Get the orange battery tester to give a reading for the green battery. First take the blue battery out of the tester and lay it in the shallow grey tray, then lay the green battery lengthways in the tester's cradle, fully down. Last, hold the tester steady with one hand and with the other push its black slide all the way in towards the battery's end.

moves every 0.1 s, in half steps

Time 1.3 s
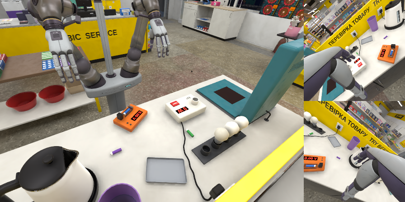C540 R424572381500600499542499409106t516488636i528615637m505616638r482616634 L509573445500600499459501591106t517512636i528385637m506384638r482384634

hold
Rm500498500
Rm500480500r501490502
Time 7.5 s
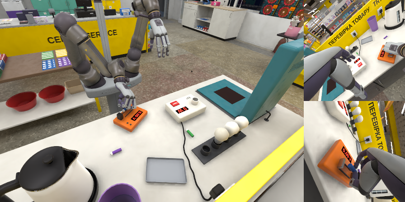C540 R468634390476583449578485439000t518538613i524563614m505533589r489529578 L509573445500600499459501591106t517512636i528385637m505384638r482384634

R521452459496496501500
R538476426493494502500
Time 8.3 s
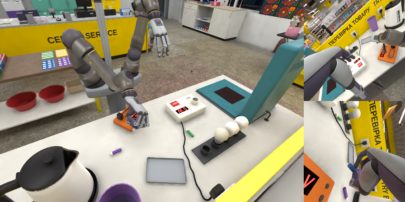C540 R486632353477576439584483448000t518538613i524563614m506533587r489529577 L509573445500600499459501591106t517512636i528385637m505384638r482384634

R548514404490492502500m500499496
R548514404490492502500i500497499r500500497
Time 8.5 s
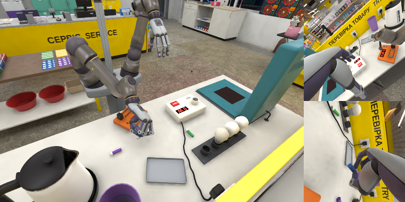C540 R491633342478574436585482451000t518538613i524563614m506532584r489529574 L509573445500600499459501591106t517512636i528385637m505384638r482384634

R551514402490492502500m500500498r500500498
R549516406492492500500
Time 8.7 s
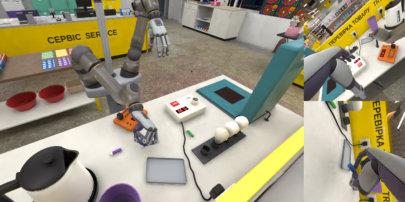C540 R496635332479572433587482453000t518538613i524563614m505532583r489529573 L509573445500600499459501591106t517512636i528385637m505384638r482384634

R546520406492494500500
R542522413494496500500
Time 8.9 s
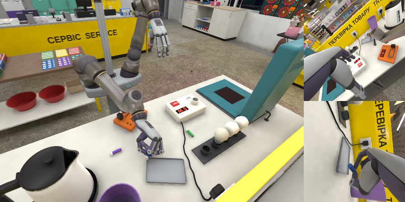C540 R501637322480570432587481455000t518538613i524563614m505532583r489529573 L509573445500600499459501591106t517512636i528385637m505384638r482384634

R534520433497496500500
R526516456
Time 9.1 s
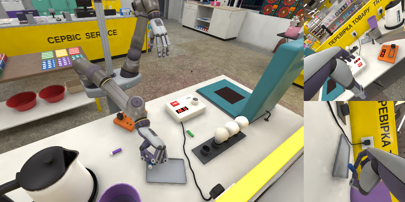C540 R504639315481570431588481456000t518538613i524563614m505532583r489529573 L509573445500600499459501591106t517512636i528385637m505384638r482384634

R515508479
hold
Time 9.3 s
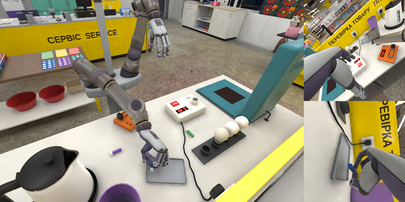C540 R505639314481570431588481457000t518538613i524563614m506532583r489529573 L509573445500600499459501591106t517512636i528385637m505384638r482384634

Rt499502498m500500499
Ri500498499m500500501r500500501
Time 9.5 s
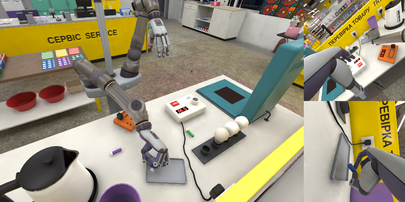C540 R505639314481570431588481457000t517538613i524563614m505532583r489529573 L509573445500600499459501591106t517512636i528385637m505384638r482384634

Rm500500503r500500503
Rm500500504r500500504
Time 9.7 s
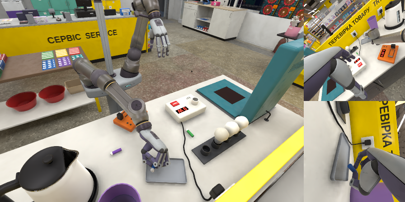C540 R505639314481570431588481457000t517538613i524563614m506532585r489529575 L509573445500600499459501591106t517512636i528385637m505384638r482384634

R500510500m500501504
R504526501499500499500
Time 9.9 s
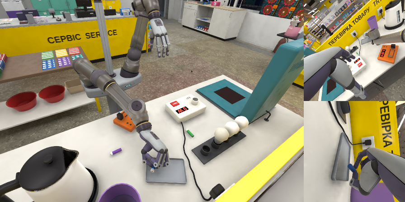C540 R505641314481569431588480457000t517538613i524563614m505533587r489529577 L509573445500600499459501591106t517512636i528385637m505384638r482384634

R504534501
R503532503
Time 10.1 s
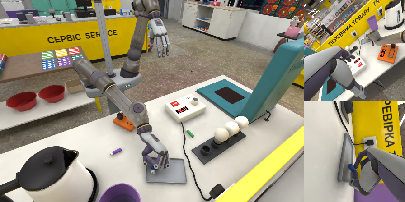C540 R506644314482569430588480457000t517538613i524563614m506533587r489529577 L509573445500600499459501591106t517512636i528385637m506384638r482384634

R500520500
R499510499m500500501r500500502
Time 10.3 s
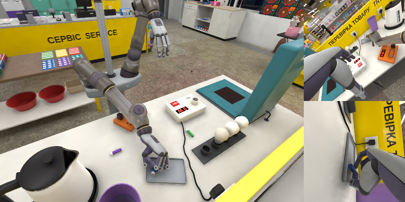C540 R506646314482569430588480457000t517538613i524563614m506533588r489529577 L509573445500600499459501591106t517512636i528385637m506384638r482384634

hold
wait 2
Lm500501500
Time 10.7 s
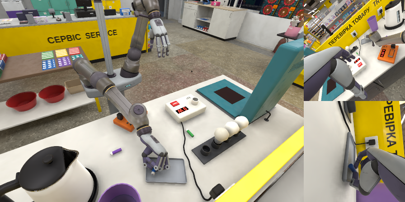C540 R506646314482569430588480457000t517539613i524563615m506533588r489529579 L509573445500600499459501591106t517512636i528385637m506384638r482384634

Lm500514501r501508501
Lm500548492r503536500
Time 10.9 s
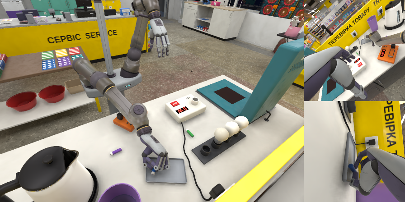C540 R506646314482569430588480457000t517539613i524563615m506533588r489529579 L509573445500600499459501591106t517512636i528385637m505392639r483388634

Lm500562480r506566483
Li500501500m500560464r506569465
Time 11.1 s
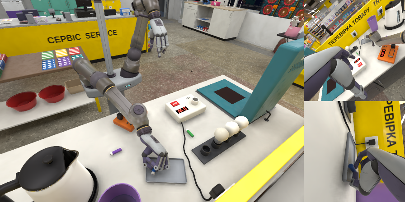C540 R506646314482569430588480457000t517539613i524563615m506533588r489529579 L509573445500600499459501591084t516512636i528385637m505438627r487434629

Lm500534471r504549457
Lr501521475
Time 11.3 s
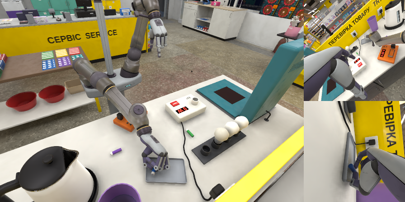C540 R506646314482569430588480457000t517539613i524563615m506533588r489529579 L509573445500600499459501591073t517512636i528386637m506460606r489465599

Lm500506490r500506490
Lm500503494r500503493
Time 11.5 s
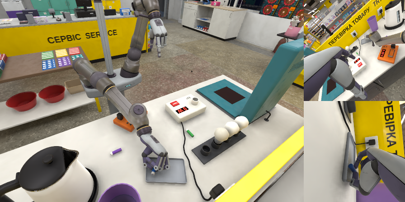C540 R506646314482569430588480457000t517539613i524563615m506533588r489529579 L509573445500600499459501591072t517512636i528386637m505462601r489467595

Rt500500499i500499499 L506508491500502497500t500495501i499509501
Rt501500500i500501500 L514524474499506496500t500489501i499514501r500502494
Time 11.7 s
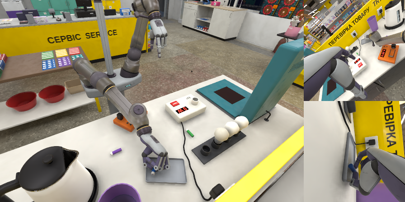C540 R506646314482569430588480457000t517538613i524563614m505533588r489529579 L510574444501600499460501591066t517510636i528391638m506463599r489469590

Rt500499500 L523542456498510493500t500488501i499514501
Rt500498500i500502500 L533556440498514490500t500488500i499511500
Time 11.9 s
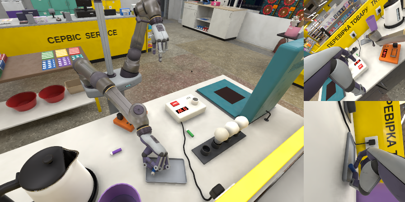C540 R506646314482569430588480457000t517538613i524564615m506533588r489529579 L513579438504600498464503593053t517501637i527400639m505463599r489469588

Rt500497500i500502500 L540566430498516487500t500490499i499511491
Rt500496501i500503500 L541570429498518487500t500490494i499510486
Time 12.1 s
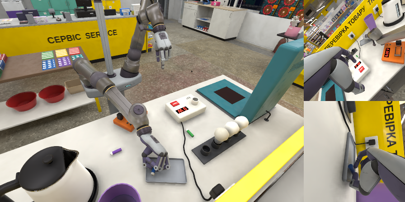C540 R506646314482569430588480457000t517536613i524566615m505533588r489529579 L517587430509600498470505595042t517494636i526408635m506463599r489469588

R500488503t501492502i501506500m500501504r500501504 L543570427497518486500t500489486i499512478
R496466507t501492502m500502507r500501506 L543570427497518486500t500487481i499511483
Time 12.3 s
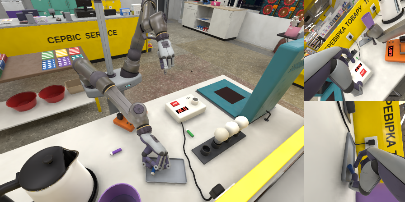C540 R506645315482569430588480457003t517532614i525569615m505534590r489529581 L522594422513599496477507597031t517486628i526415621m505463599r489469588

R485440519t500496500m500502508r500501507 L541572426497518486500t500489484i499510489
R469426534503500500500t500500499m500502506r500501505 L541570426497518486500t500490489i500503496
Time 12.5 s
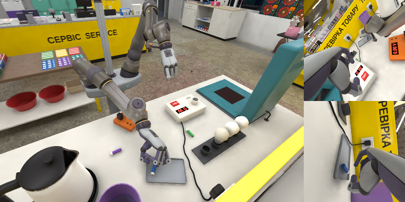C540 R504638317482569430588480457008t517529614i525571615m506535596r489530585 L527602414518598495484508598020t517479617i526421615m506463599r489469588

R451426545513496498500t500502498r500501504 L543570424497518486500t500497497i500503499
R437440548527494495500m500501502 L543570424497518486500
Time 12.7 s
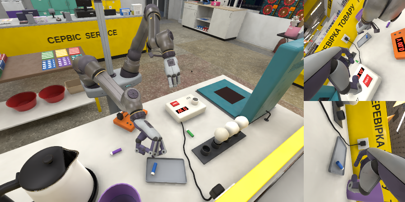C540 R498630322484573434589481457007t517530613i525571615m505536597r489530587 L531609406522597493491509599017t517476615i526421614m505463599r489469588

R431460542532494495500 L538564429496518487500t500498500i500505499m500501498r500500498
R437472536532492495500 L538558434496516487500t500498499i500501500m500501500r500499500
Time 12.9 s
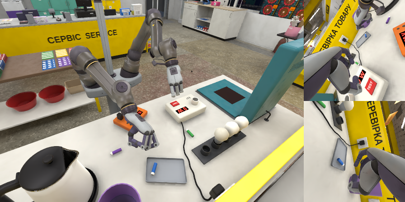C540 R491627327487581442589485458007t517531613i525571615m505536598r489531588 L535616399526596491498510599016t517476615i525424614m506464598r489469587

R443482531531492494500 L537550439497514489500t500497499i500503499m500501499r500500499
R447484529528494494500 L536544440497512489500t500499499i500499500m500500501r500500501
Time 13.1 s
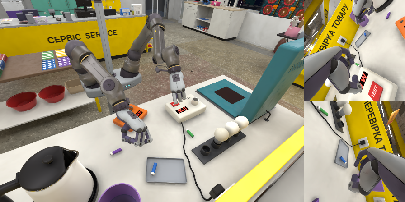C540 R485625330491587451590486459007t517531613i525571615m505536598r489531588 L539622392529595489503511599014t517475615i525425614m506464598r489469587

R451486528527494495500 L534538441497512489500
R455488529525494497500 L534536441498512490500
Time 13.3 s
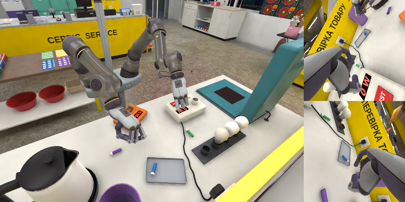C540 R480623333493591458591488460007t517531613i525571615m506536598r489531588 L543626386532594487508511599014t517474614i525424614m506464598r489469588

R450486532531494497500 L541538431498514490500
R440480536535492495500 L550540420498516487500
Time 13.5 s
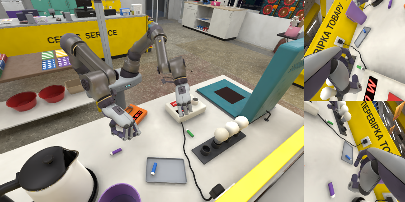C540 R474622337495595469591491460007t517531613i525571615m506536598r489531588 L548630378535592485513511598014t517474614i525423614m506464598r489469588

R444480535534490494500 L543534424498514487500
R452482529528492494500 L534524439498512490500
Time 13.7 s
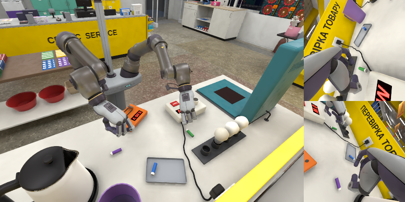C540 R469620341499598479593493463007t517531613i525571615m505536598r489531588 L552633370538591483519511598014t517474614i525423614m506464598r489469588

R451484525530494495500 L530522449497510492500
R444484529532492495500 L521524464497508494500
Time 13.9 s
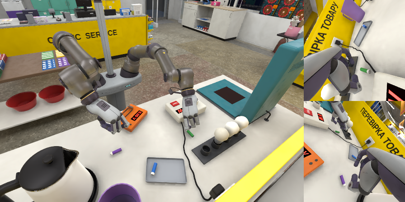C540 R464619344501599490593495464007t517531613i525571615m506536598r489531588 L555636365539590480522511597014t517474614i525423614m506464598r489469588

R435482532535490492500 L512524479499504496500
R431480534537490494500 L507514490
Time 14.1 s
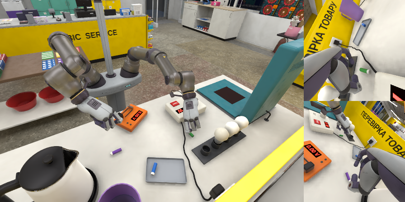C540 R457616349505600502594496467007t517531613i525571615m505536598r489531588 L555638364540589480524511596014t517474614i525423614m506464598r489469588

R433480532537492494500
R435482532537492494500 L501500499
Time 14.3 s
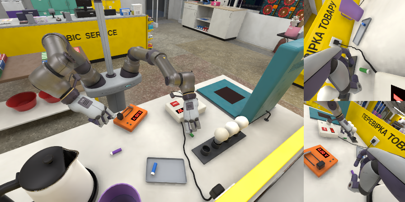C540 R450614353507599515595498470007t517531613i525571615m505536598r489531588 L556639363540589480524511597014t517474614i525423614m505464598r489469588

R441486529534492494500
R454490522525494497500 L500500500
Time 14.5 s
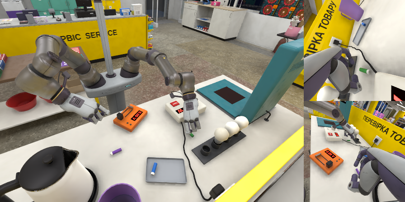C540 R444613356509596526596499472007t517531613i525571615m505536598r489531588 L556639363540589480524511597014t517474614i525423614m506464598r489469588

R465492516518496498500
R480496509513496498500
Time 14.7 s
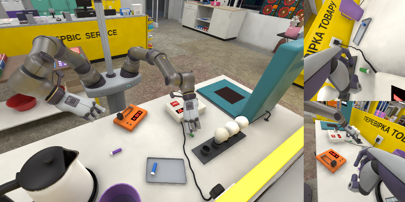C540 R441612358509595531596500474007t517531613i525571615m505536598r489531588 L556639363540589480524511597014t517474614i525423614m506464598r489469588

R494500503506498500500
R500502500
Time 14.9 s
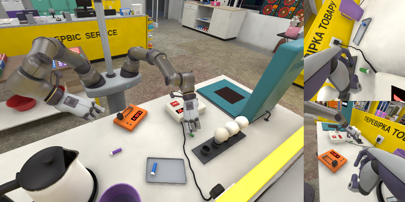C540 R441612358509594533597500474007t517531613i525571615m505536598r489531588 L556639363540589480524511597014t517474614i525423614m506464598r489469588

hold
hold
hold
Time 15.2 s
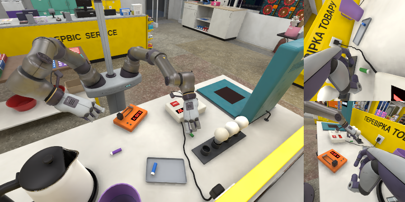C540 R441612358509594533597500474007t517531613i525571615m506536598r489531588 L556639363540589480524511597014t517474614i525423614m506464598r489469588

L500518497499508499500t500499500i500501500
L500536494499516496500t500495499i499504499m500501497r500501497
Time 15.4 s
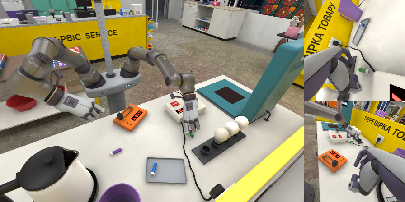C540 R441612358509594533597500474007t517531613i525571615m506536598r489531588 L556641363540589478527512595013t517474614i525424614m505464598r489469588

R500500500 L500546494499518496500t500498500i500501500m500499500r500501500
L497544494497516497500t500495498i499505498m500501497r500501497
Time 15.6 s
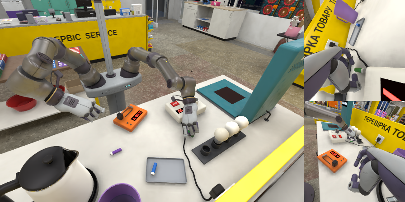C540 R441612358509594533597500474007t517531613i525571615m506536598r489531588 L556646362540588474534512593010t517471614i525426613m506464597r489470587

L500538497t500501500i500499501m500499502r500499502
L501526499
